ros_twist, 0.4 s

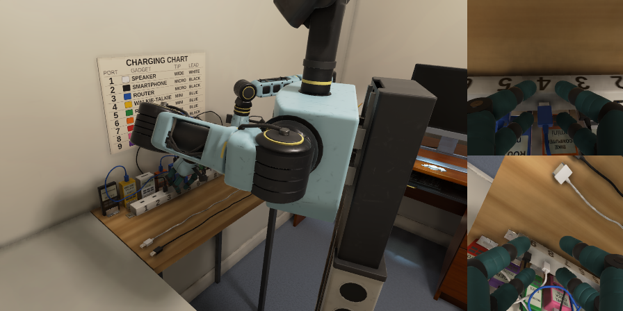R 333 -337 143, 9 2 -100, -24 97 0, 27, tips 19 -22 131, 19 22 131, -19 19 131, -19 -18 131. L 471 -135 49, 40 -11 -91, 35 93 4, 17, tips 19 17 131, 19 -16 131, -19 -20 131, -19 20 131. Base. Camera 10 636 579, 29 -86 -42, -94 -34 5

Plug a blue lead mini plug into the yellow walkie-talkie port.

right_twist: {linear: {x: 0.000, y: 0.001, z: 0.000}, angular: {x: 0.00, y: 0.00, z: 0.00}}
right_gripper: {position: 0.027}
right_thumb: {thumb_x: 0.000, thumb_y: 0.000, thumb_z: 0.000}
right_index: {index_x: 0.000, index_y: 0.000, index_z: 0.000}
right_middle: {middle_x: 0.000, middle_y: 0.000, middle_z: 0.000}
right_ring: {ring_x: 0.000, ring_y: 0.000, ring_z: 0.000}
left_twist: {linear: {x: 0.002, y: 0.001, z: 0.019}, angular: {x: -0.06, y: 0.02, z: 0.00}}
left_gripper: {position: 0.017}
left_thumb: {thumb_x: 0.000, thumb_y: 0.000, thumb_z: 0.000}
left_index: {index_x: 0.000, index_y: 0.000, index_z: 0.000}
left_middle: {middle_x: 0.000, middle_y: 0.000, middle_z: 0.000}
left_ring: {ring_x: 0.000, ring_y: 0.000, ring_z: 0.000}
cmd_vel: {linear: {x: 0.000, y: 0.000}, angular: {z: 0.000}}
